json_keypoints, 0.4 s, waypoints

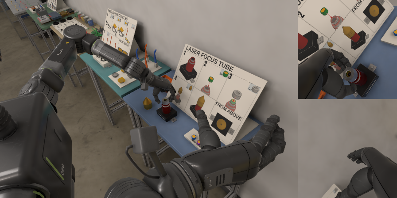R 469 -210 473, 59 79 -18, 80 -59 6, 96, tips 15 -12 123, 21 106 124, 4 106 125, -13 107 122, -28 104 102. L 473 283 100, -1 0 -100, -100 8 1, 38, tips 15 -20 124, 23 -74 125, 6 -73 125, -10 -40 64, -21 -38 57. Base. Camera 298 -415 756, 11 74 -66, 95 -27 -14
{"right": {"points": [397.6, -304.9, 493.6, 421.9, -176.2, 469.2, 515.2, -244.8, 475.9], "thumb": [15.0, -12.0, 123.1], "index": [21.1, 105.6, 124.2], "middle": [4.0, 106.3, 125.3], "ring": [-12.5, 106.7, 121.6], "little": [-28.1, 104.4, 102.2]}, "left": {"points": [474.2, 283.0, 220.1, 444.0, 285.5, 100.4, 502.2, 280.7, 99.8], "thumb": [14.6, -19.9, 124.3], "index": [23.4, -73.5, 125.3], "middle": [6.1, -73.2, 125.2], "ring": [-10.1, -39.9, 64.2], "little": [-21.0, -37.9, 57.4]}, "base": [0.0, 0.0, 0.000]}

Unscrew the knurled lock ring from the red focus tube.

{"right": {"points": [397.9, -305.3, 493.1, 422.3, -176.6, 468.8, 515.5, -245.2, 475.4], "thumb": [14.9, -12.0, 123.1]}, "left": {"points": [475.6, 283.8, 220.2, 451.1, 300.8, 100.5, 498.4, 267.3, 100.0], "thumb": [14.7, -20.0, 124.3], "index": [23.4, -73.6, 125.3], "middle": [6.1, -72.8, 125.1], "ring": [-10.1, -39.9, 66.2], "little": [-21.1, -39.0, 58.8]}}
